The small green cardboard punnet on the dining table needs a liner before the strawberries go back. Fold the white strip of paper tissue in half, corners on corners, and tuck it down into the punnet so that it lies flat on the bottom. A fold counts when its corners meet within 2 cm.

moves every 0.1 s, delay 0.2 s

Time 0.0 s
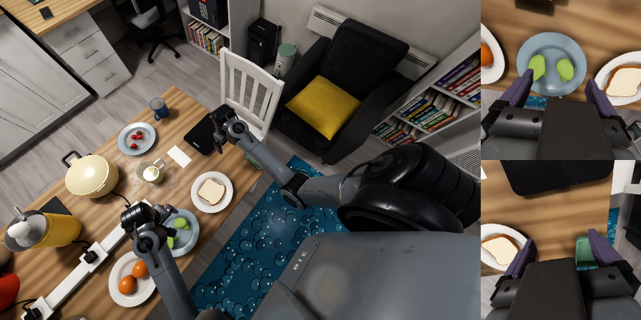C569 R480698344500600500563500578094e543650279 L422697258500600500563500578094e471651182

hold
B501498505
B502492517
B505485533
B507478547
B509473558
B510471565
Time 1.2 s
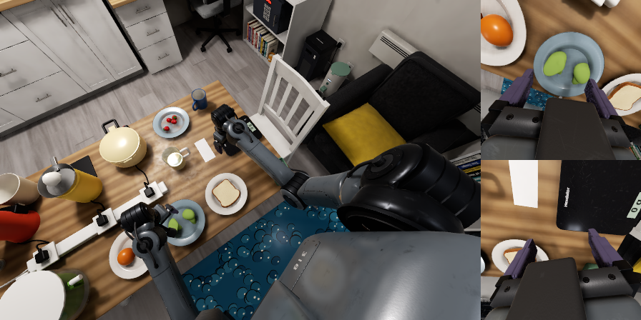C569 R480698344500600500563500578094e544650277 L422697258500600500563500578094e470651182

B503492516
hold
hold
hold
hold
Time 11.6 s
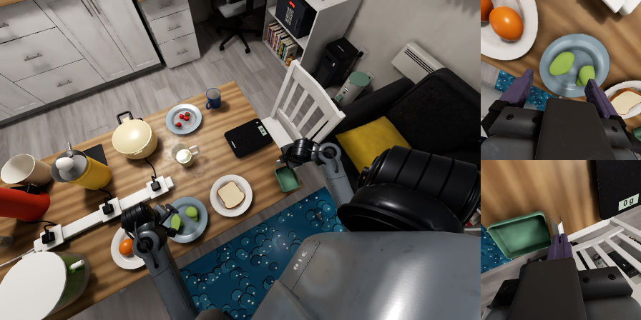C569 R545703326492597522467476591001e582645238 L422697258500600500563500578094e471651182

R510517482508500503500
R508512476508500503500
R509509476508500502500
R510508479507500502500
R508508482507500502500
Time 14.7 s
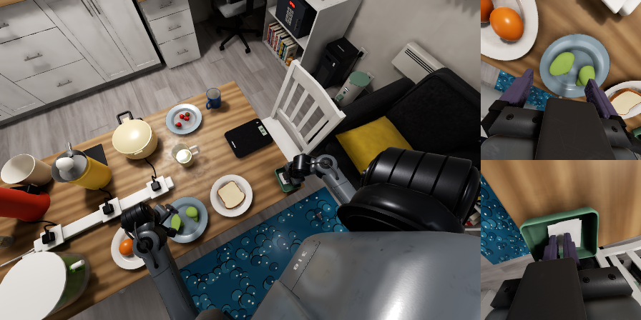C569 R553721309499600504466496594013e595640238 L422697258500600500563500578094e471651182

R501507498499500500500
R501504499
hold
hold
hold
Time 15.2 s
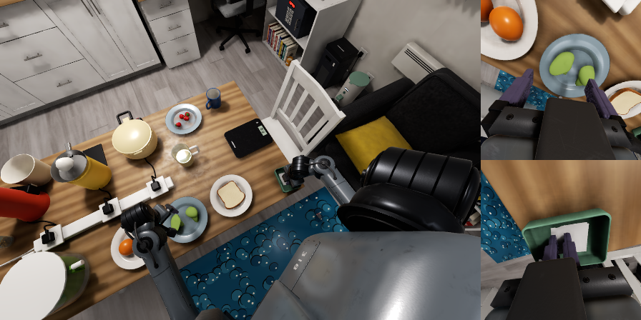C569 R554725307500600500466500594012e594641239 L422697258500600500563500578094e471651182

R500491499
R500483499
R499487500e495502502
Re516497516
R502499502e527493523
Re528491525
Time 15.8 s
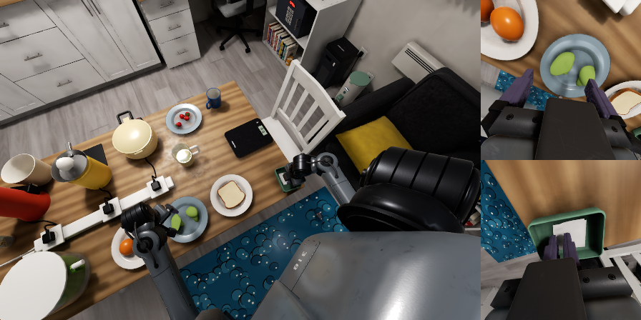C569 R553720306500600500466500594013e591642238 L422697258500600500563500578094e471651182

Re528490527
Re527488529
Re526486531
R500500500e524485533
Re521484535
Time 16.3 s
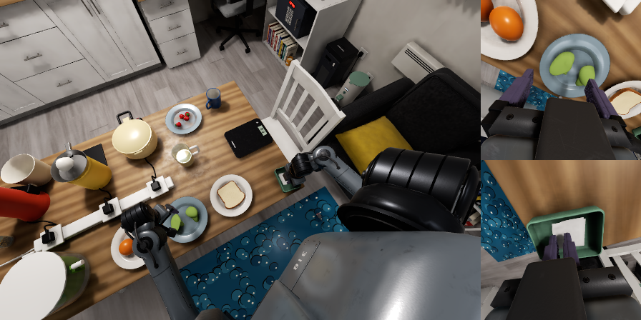C569 R554720307500600500466500594013e607637252 L422697258500600500563500578094e471651182

Re519483536
Re516482537
Re513481537
Re510480538
Re507480538
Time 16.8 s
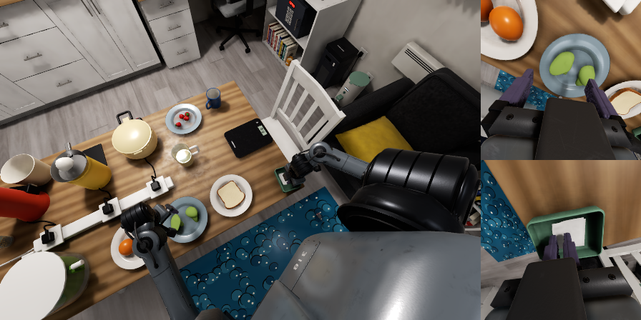C569 R554720307500600500466500594013e618627271 L422697258500600500563500578094e471651182

Re504480538
R499500500e500480538
Re497480537
Re495480536
Re493482533
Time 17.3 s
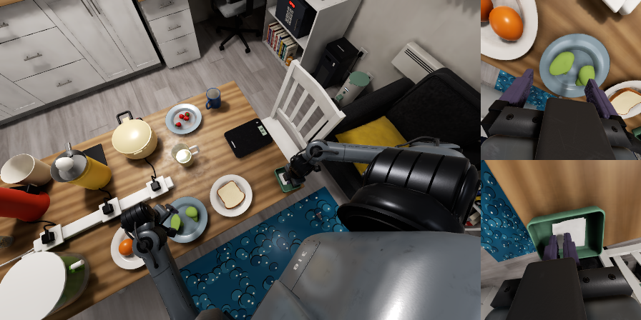C569 R553720306500600500466500594013e621616292 L422697258500600500563500578094e471651182

Re491483531
Re489484529
R501491500500500500540e492481525
R502477501500500500540e497475521
R507466505500500500540e498461525
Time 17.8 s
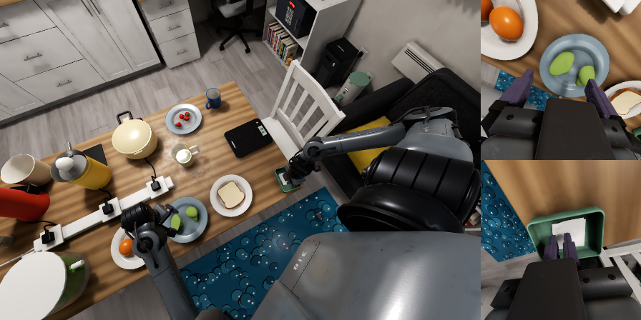C569 R553720306500600500466500594013e617606310 L422697258500600500563500578094e471651182

R513460511500500500540e491441536
R514463513499500500540e481435539
R510472510499500500540
R505484504500500500540
R502494501500500500540
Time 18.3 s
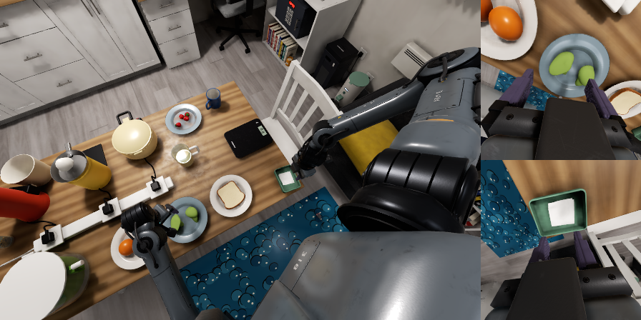C569 R559701311500600500466500594052e612581327 L422697258500600500563500578094e471651182

R501499500
hold
hold
hold
hold
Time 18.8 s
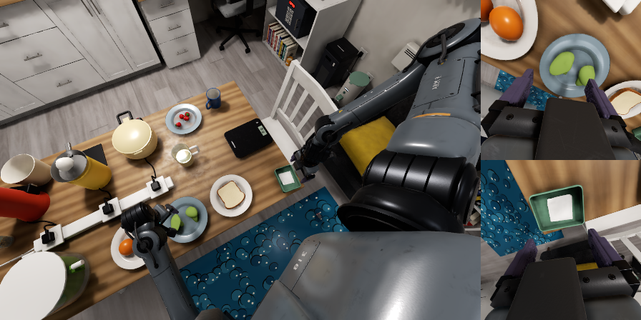C569 R560698312500600500467500594093e606571333 L422697258500600500563500578094e471651182

hold
hold
hold
hold
hold
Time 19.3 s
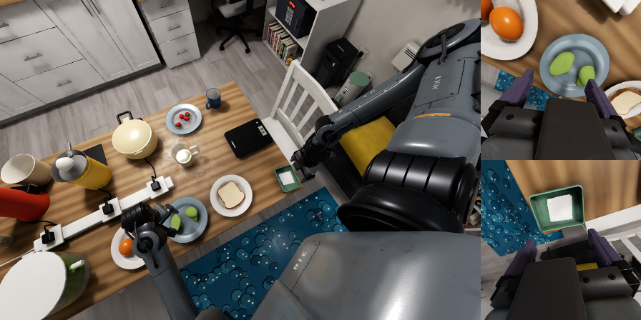C569 R560698312500600500467500594093e606571333 L422697258500600500563500578094e471651182

hold
hold
hold
hold
hold
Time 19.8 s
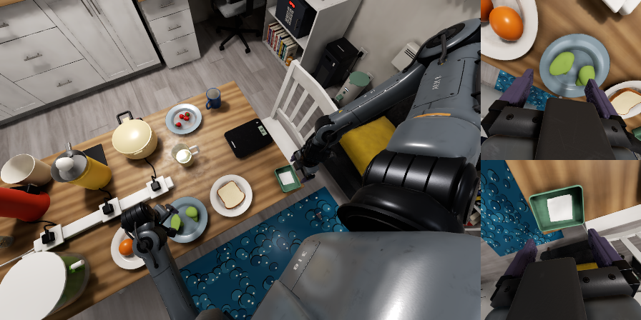C569 R560698312500600500467500594093e606571333 L422697258500600500563500578094e471651182

done
